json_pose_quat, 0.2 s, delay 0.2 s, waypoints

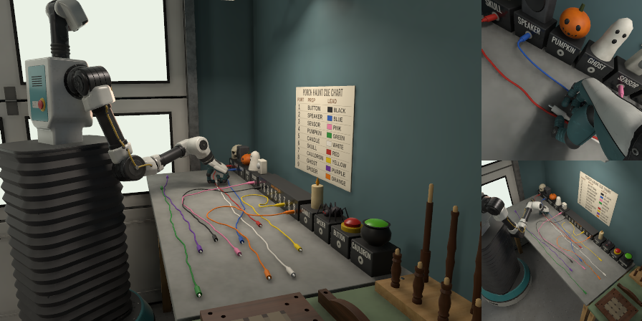R 514 -307 -1, 9 23 -97, 84 -54 -5, 8, tips 18 30 106, 18 64 108, 7 43 74, -10 40 66, -21 39 60. Base. Camera -671 -1406 419, 76 62 -19, 63 -78 -2
{"arm": {"position": [0.514, -0.307, -0.001], "rotation": [0.082, -0.873, -0.472, -0.093], "gripper": 0.008, "thumb": [0.018, 0.030, 0.106], "index": [0.018, 0.064, 0.108], "middle": [0.007, 0.043, 0.074], "ring": [-0.010, 0.040, 0.066], "little": [-0.021, 0.039, 0.060]}, "base": [0.000, 0.000, 0.000]}

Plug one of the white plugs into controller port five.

{"arm": {"position": [0.521, -0.312, -0.006], "rotation": [0.081, -0.873, -0.472, -0.094], "gripper": 0.009, "thumb": [0.017, 0.030, 0.106], "index": [0.017, 0.065, 0.108]}}
